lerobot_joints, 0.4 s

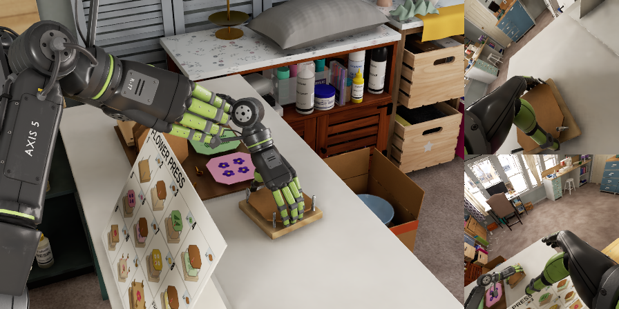R joints 80 72 -29 129 84 -90 108, 412 -241 479, 38 68 -63, 82 -56 -11, 96, tips 15 -12 123, 21 106 124, 4 106 125, -13 107 122, -28 104 102. L joints 54 13 -47 53 67 -64 -47, 605 58 32, 3 3 -100, -38 93 2, 96, tips 16 25 115, 21 -112 121, 4 -111 123, -12 -115 116, -28 -104 103. Torso joints 449. Base. Camera 357 -999 870, 13 83 -54, 98 -17 -4
{"right_j1.pos": 79.9, "right_j2.pos": 71.6, "right_j3.pos": -28.8, "right_j4.pos": 129.1, "right_j5.pos": 83.7, "right_j6.pos": -89.9, "right_j7.pos": 107.8, "right_grip.pos": 100, "right_thumb_x.pos": 14.9, "right_thumb_y.pos": -12.0, "right_thumb_z.pos": 123.1, "right_index_x.pos": 21.1, "right_index_y.pos": 105.6, "right_index_z.pos": 124.2, "right_middle_x.pos": 3.9, "right_middle_y.pos": 106.3, "right_middle_z.pos": 125.3, "right_ring_x.pos": -12.5, "right_ring_y.pos": 106.7, "right_ring_z.pos": 121.6, "right_little_x.pos": -28.1, "right_little_y.pos": 104.4, "right_little_z.pos": 102.2, "left_j1.pos": 54.5, "left_j2.pos": 12.5, "left_j3.pos": -47.4, "left_j4.pos": 53.3, "left_j5.pos": 67.1, "left_j6.pos": -63.7, "left_j7.pos": -47.4, "left_grip.pos": 100, "left_thumb_x.pos": 15.9, "left_thumb_y.pos": 25.2, "left_thumb_z.pos": 115.0, "left_index_x.pos": 21.4, "left_index_y.pos": -112.2, "left_index_z.pos": 120.6, "left_middle_x.pos": 3.6, "left_middle_y.pos": -110.8, "left_middle_z.pos": 122.7, "left_ring_x.pos": -12.4, "left_ring_y.pos": -115.0, "left_ring_z.pos": 116.5, "left_little_x.pos": -28.4, "left_little_y.pos": -103.9, "left_little_z.pos": 102.5, "t1.pos": 449.1, "forward.pos": 0.0, "left.pos": 0.0, "turn_left.pos": 0.0}

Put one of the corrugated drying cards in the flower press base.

{"right_j1.pos": 79.9, "right_j2.pos": 71.6, "right_j3.pos": -28.8, "right_j4.pos": 129.1, "right_j5.pos": 83.7, "right_j6.pos": -89.9, "right_j7.pos": 107.8, "right_grip.pos": 100, "right_thumb_x.pos": 14.9, "right_thumb_y.pos": -12.0, "right_thumb_z.pos": 123.1, "right_index_x.pos": 21.1, "right_index_y.pos": 105.6, "right_index_z.pos": 124.3, "right_middle_x.pos": 3.9, "right_middle_y.pos": 106.3, "right_middle_z.pos": 125.3, "right_ring_x.pos": -12.6, "right_ring_y.pos": 106.7, "right_ring_z.pos": 121.6, "right_little_x.pos": -28.2, "right_little_y.pos": 104.3, "right_little_z.pos": 102.2, "left_j1.pos": 54.3, "left_j2.pos": 12.4, "left_j3.pos": -47.4, "left_j4.pos": 53.1, "left_j5.pos": 67.0, "left_j6.pos": -63.5, "left_j7.pos": -47.7, "left_grip.pos": 100, "left_thumb_x.pos": 13.9, "left_thumb_y.pos": 24.2, "left_thumb_z.pos": 115.0, "left_index_x.pos": 21.2, "left_index_y.pos": -106.8, "left_index_z.pos": 122.5, "left_middle_x.pos": 4.6, "left_middle_y.pos": -109.8, "left_middle_z.pos": 122.6, "left_ring_x.pos": -12.4, "left_ring_y.pos": -115.1, "left_ring_z.pos": 116.4, "left_little_x.pos": -28.3, "left_little_y.pos": -104.0, "left_little_z.pos": 102.8, "t1.pos": 449.1, "forward.pos": -0.2, "left.pos": -0.1, "turn_left.pos": 0.0}
